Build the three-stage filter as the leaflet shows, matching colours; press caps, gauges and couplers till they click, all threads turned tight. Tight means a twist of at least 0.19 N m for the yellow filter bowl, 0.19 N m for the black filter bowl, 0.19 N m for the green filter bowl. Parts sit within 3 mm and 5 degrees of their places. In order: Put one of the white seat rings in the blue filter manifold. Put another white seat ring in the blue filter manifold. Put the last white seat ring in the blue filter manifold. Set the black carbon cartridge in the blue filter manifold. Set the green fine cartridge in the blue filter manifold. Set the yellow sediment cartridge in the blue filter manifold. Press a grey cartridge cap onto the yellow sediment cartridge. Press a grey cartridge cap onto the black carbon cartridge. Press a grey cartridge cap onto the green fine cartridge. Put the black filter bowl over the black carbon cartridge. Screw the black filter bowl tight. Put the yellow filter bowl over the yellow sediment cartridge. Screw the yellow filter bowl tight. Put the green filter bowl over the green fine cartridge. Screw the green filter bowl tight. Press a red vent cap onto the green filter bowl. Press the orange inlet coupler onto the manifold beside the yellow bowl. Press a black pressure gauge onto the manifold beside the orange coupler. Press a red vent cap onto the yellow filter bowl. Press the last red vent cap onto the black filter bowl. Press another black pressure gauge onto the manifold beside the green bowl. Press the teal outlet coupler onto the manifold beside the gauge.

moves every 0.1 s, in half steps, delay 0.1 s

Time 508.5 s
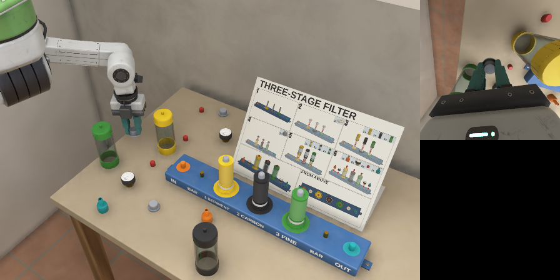C542 R440724507500600500600500492025e361647510

R565466417
R569470418
R578472425
R583472431
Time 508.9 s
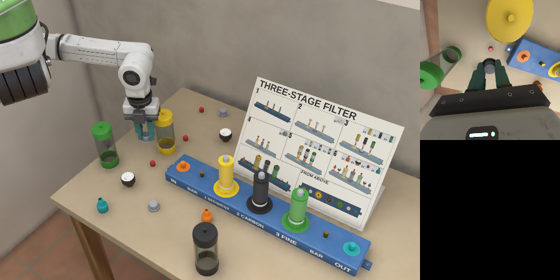C542 R454717490500600500600500492025e379651517

R588474437
R589474441
R593472446
R594472450
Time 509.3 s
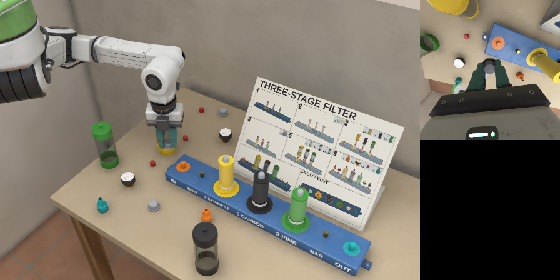C542 R473711477500600500600500492025e405655519

R597474453
R598472457
R598472460e612482479
R593474464
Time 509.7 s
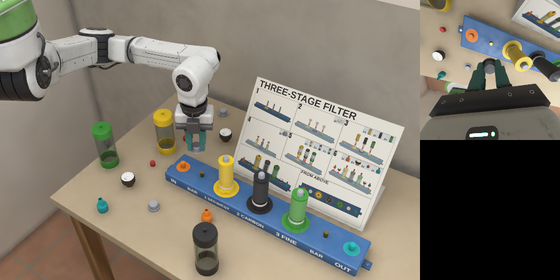C542 R493705467500600500600500492025e430653516

R576480471
R552486481
R525492492
R509498498
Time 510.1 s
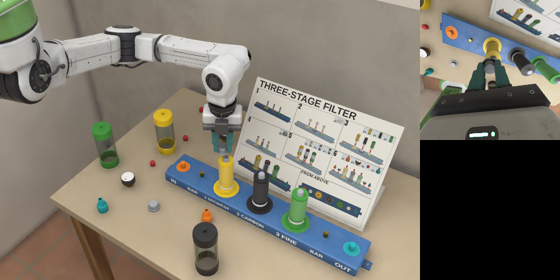C542 R508702462500600500600500492025e443651512

R500500500
hold
hold
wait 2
R500514500
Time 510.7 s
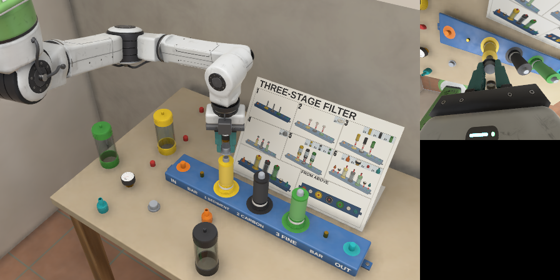C542 R508702462500600500600500492025e443651512

R500528500
R498530501
R497526500
R499522498
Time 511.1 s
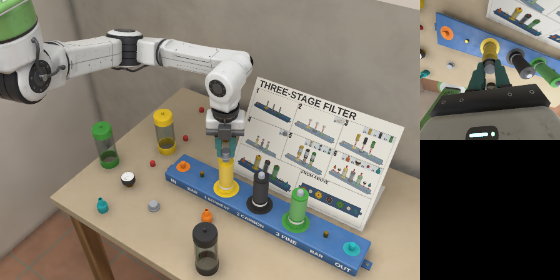C542 R508708462500600500600500492025e441654511

R500520500
R500520500
R500520500
R500524500
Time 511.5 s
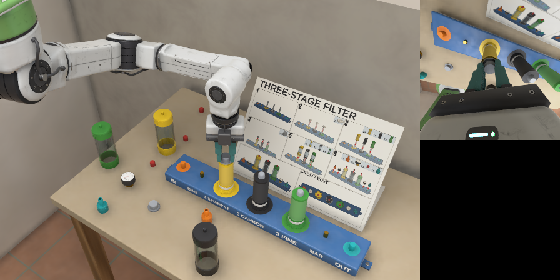C542 R508711462500600500600500492025e441655510

R498530501
R498532501
hold
hold
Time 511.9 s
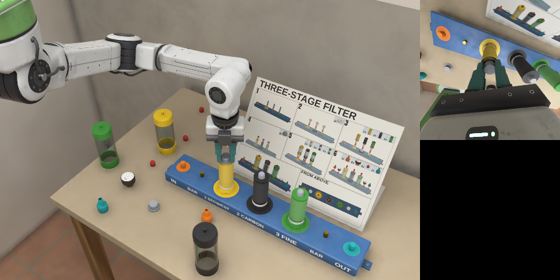C542 R508711462501600499600499492025e441656510

R498520501
R498512501
R498504501
R498498501
R498496501
hold
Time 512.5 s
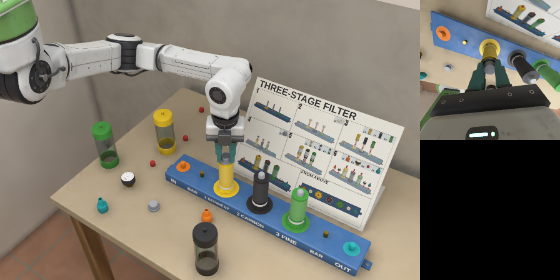C542 R508711462500600499600499492024e441656510

hold
R498496501501500502515
hold
hold
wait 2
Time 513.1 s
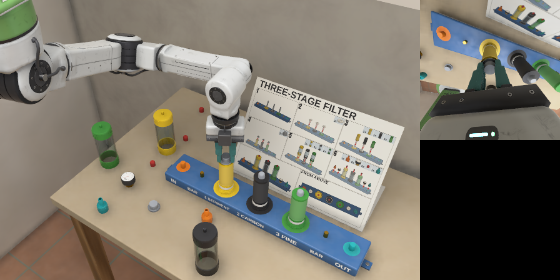C542 R508711462500600500600500492026e441656510

hold
hold
hold
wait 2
R502480499e504484505
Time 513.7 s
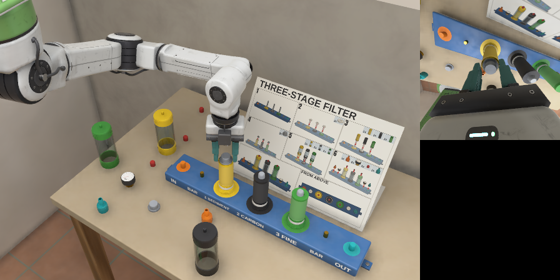C542 R508711462500600500600500492039e441655510

R499460498500500500511e505476509
R492446497e502474511
R479448497e495478512
R452472491e473492515
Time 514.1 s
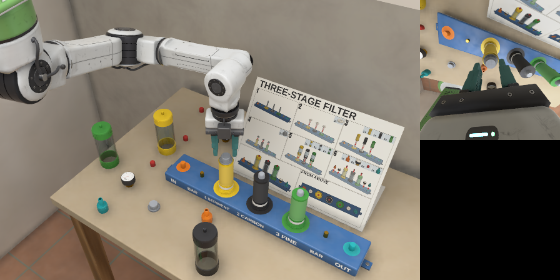C542 R507702461500600500600500492039e441650512

R427506486
R412532484
R409544484
R408548482
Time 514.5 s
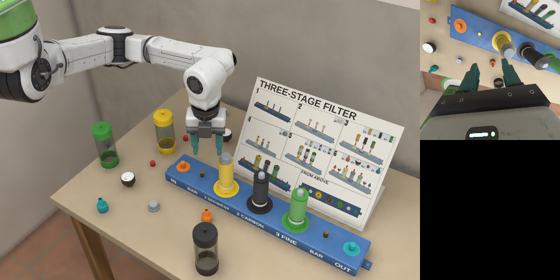C542 R491704459500600500600500492050e429655515

R408548482
R408546482
R409548484
R413554485
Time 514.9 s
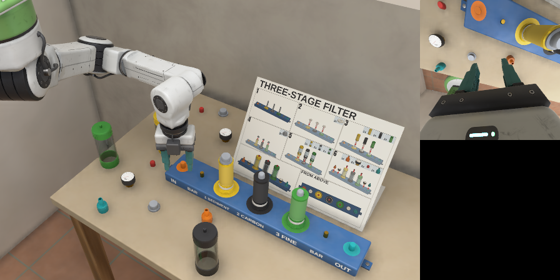C542 R471715455500600500600500492050e413662515

R420560485
R441572487
R465580493
R485570498
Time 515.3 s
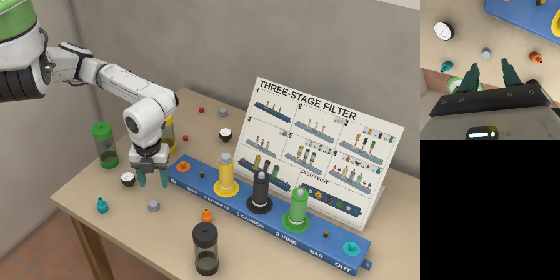C542 R457729452500600500600500492050e400666513

R494550500
R500524500
R500506500
hold
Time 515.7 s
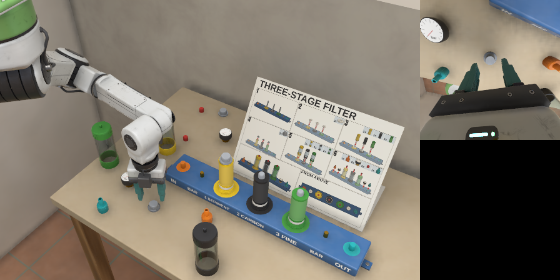C542 R456738452500600500600500492050e399668512

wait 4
R500518500
R500538500
R500546500
R500542500
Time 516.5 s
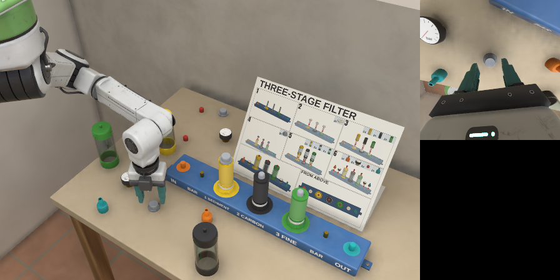C542 R456743452500600500600500492050e399670511

R500526500
hold
R500500500
R500498500500498500462
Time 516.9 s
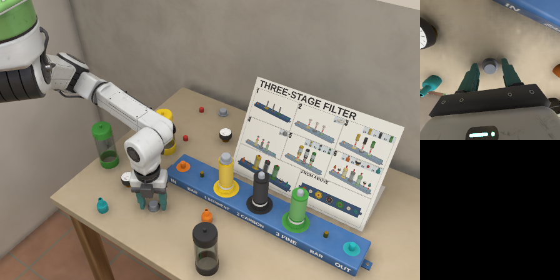C542 R456748452500600500600500492050e399671510

hold
hold
R500500500
hold
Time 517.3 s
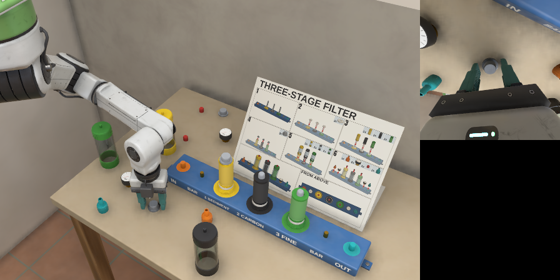C542 R456748452500600500600500492038e399671510

hold
hold
hold
hold
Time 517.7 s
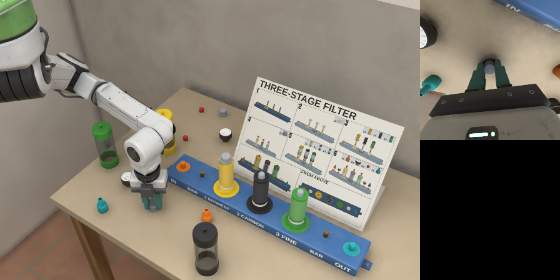C542 R456748452500600500600500492025e399671510

hold
R502482499
R504460499
R513434499
R523416499
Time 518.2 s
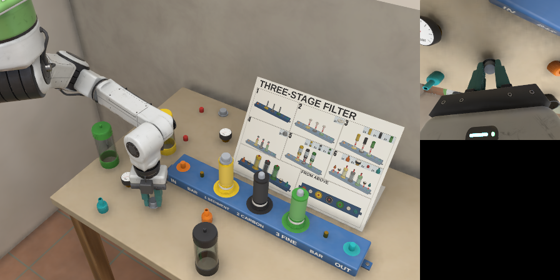C542 R457740452500600500600500492024e400669511

R540412497
R554416495
R569426493
R581436493
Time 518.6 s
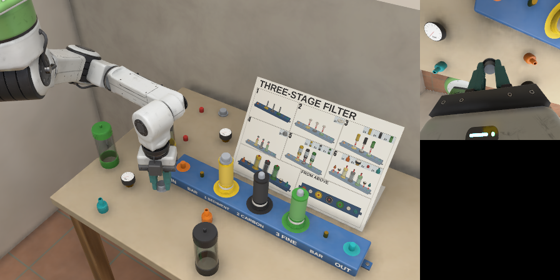C542 R467722451500600500600500492024e413665513

R590448491
R594456492
R597466493
R598472491
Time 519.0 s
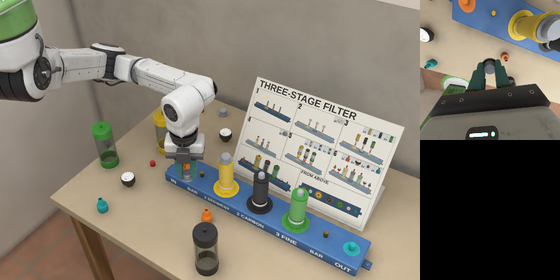C542 R487713450499600500600501492024e432663510

R601474491
R601474491
R601476491
R600476490
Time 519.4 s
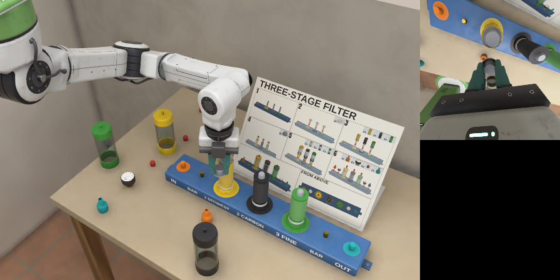C542 R509707448499600500600501492024e450658504

R598476491
R591478492
R571482496
R548488498
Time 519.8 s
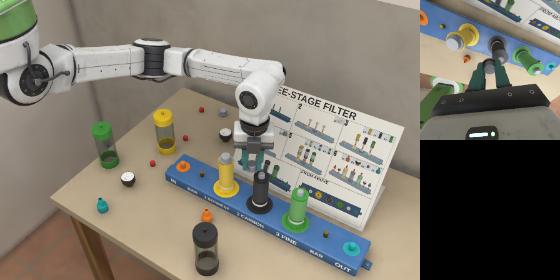C542 R527703446499600500600501492024e463652497

R526494499
hold
hold
hold
hold
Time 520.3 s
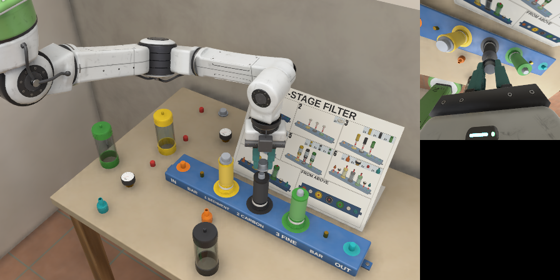C542 R531702446500600500600500492024e465651495

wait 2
R497514500
R497526500
R500530500e494510500
R500526500e497506500
